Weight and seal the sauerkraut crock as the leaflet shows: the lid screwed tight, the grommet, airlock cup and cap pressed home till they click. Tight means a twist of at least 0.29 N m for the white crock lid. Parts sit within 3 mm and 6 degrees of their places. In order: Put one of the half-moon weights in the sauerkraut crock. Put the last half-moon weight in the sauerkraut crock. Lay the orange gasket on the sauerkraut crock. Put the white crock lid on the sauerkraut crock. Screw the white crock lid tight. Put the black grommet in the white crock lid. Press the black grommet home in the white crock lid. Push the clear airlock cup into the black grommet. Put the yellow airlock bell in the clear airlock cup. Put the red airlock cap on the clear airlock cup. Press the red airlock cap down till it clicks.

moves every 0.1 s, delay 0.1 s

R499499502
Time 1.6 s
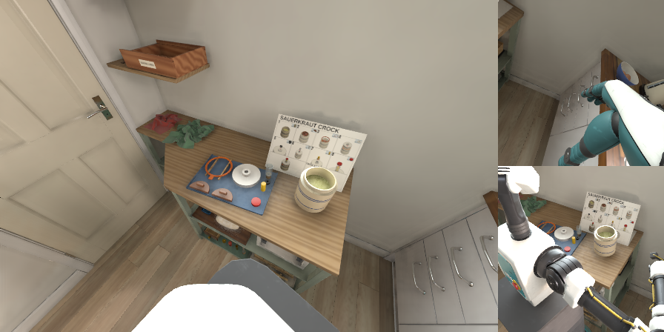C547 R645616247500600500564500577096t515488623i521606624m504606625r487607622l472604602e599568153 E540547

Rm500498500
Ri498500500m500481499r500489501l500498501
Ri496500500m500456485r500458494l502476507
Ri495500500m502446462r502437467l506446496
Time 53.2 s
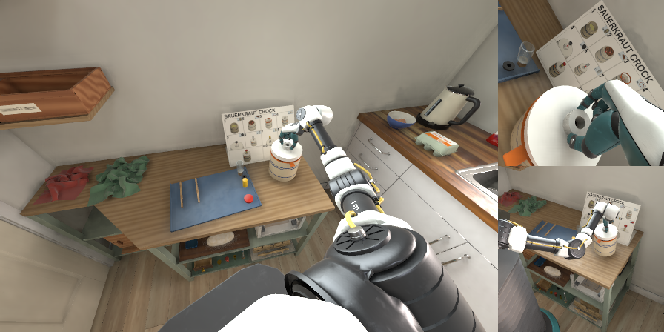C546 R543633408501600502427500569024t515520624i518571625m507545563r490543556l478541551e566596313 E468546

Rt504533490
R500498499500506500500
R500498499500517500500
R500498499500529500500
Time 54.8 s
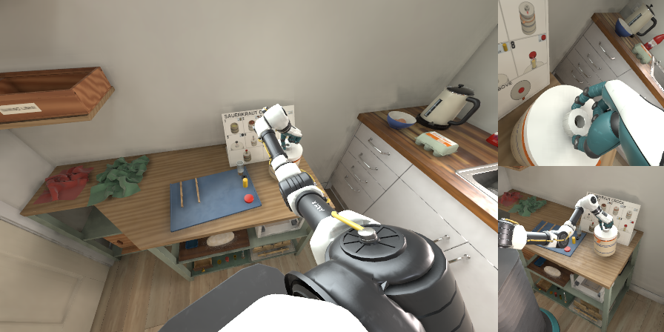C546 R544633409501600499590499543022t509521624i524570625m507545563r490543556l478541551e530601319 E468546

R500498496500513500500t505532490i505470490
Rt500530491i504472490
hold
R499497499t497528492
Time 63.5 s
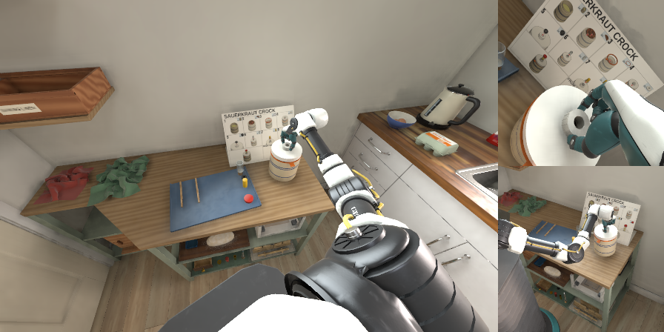C546 R543634409502600500458500591023t514519624i517570625m506543567r490540560l479540554e566601310 E468546

R499498500501553500500m500501498r500501498l500501498
R499498500500554499500m500501498
R499498500500555499500t506532490m500501499r500501499l500501499
R499498500500554499500
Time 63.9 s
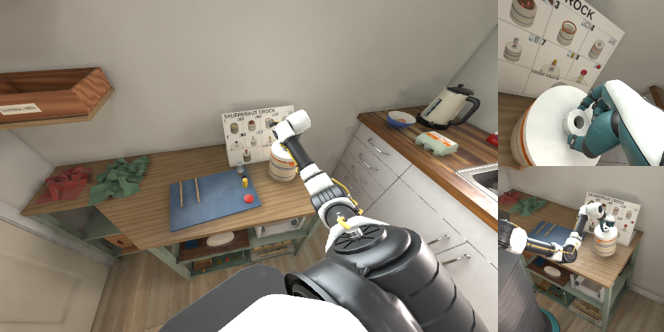C546 R544634409501600499528500596023t514519624i518570625m506544564r490541557l479541552e553608310 E468546

R499498500500553499500
R499498500500551499500t507532490r499501499
R499498500500544499500
R499498500500534499500
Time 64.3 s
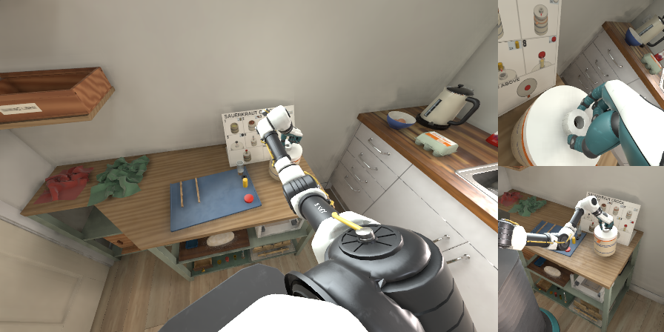C546 R544634409500600498585501553024t514519624i517570625m506545563r490542556l478541551e533603318 E468546

R499498500500521500500
R499498500500510500500
Rt509532490r500501500
hold
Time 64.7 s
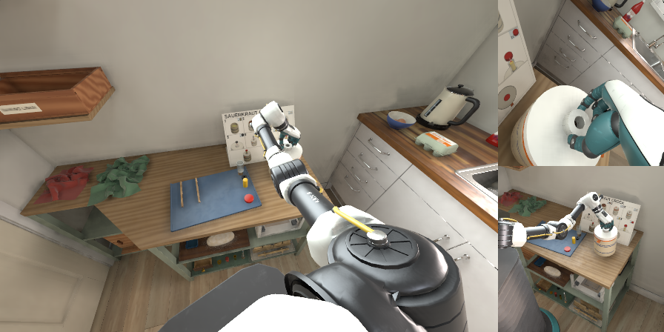C546 R544634409500600498597500522024t514519624i517571625m506545563r490542556l478541551e525594324 E468546

hold
R499498499
hold
hold
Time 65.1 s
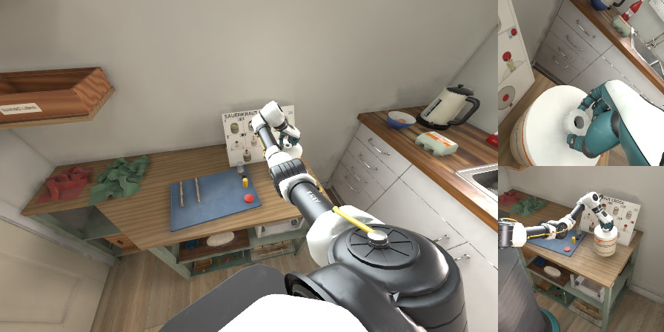C546 R544634409500600498598500522024t515520624i517571625m506545563r490543556l478541551e525594324 E468546

hold
Rt504520495i500483495
Rt501503500i500497500
Rt500498500i501502500
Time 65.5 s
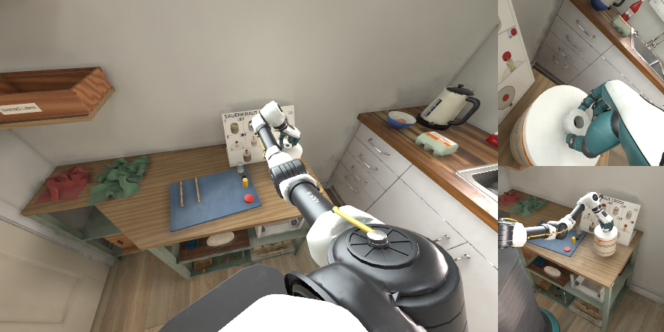C546 R544634409500600498598500522024t516519624i516571625m506545563r490543556l478541551e525595323 E468546

Rt500496500i502503500
Rt501496500i501503500
hold
R500498498500496500500t500495500i499505501m500499504r500499502l500499502
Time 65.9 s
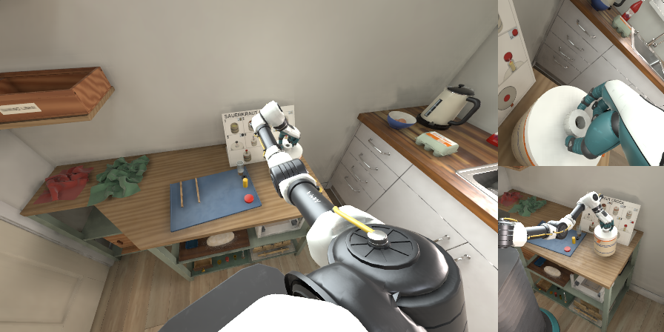C546 R544634409500600498598500522030t516515624i517575625m506545563r490543556l478541551e525594323 E468546

R500498499500487500500t499497500i498505500m500500506r500498506l500499503
R500497500500475500500i498504500m500500506r500499504l501497504
R500497499500462500500t499500500i499502500m500500506r500497504l501499505
R500498499501453500500m500499505r500498504
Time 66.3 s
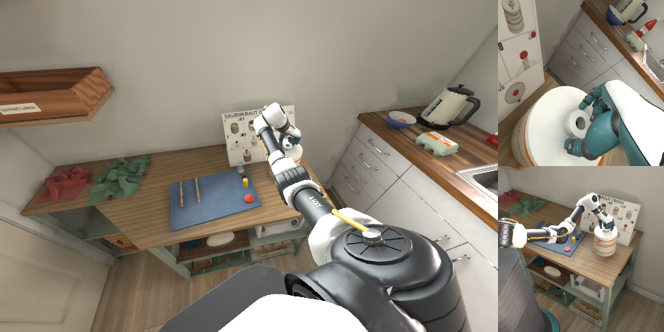C546 R544634409501600498590500544036t516512624i515580625m506544569r490541561l478539555e529599320 E468546

R499498498501448500500i500501500l500501503
R499497498500446500500m500500502l500500502
R498498498500444500500r500501501
R498498499500444501500r500501501
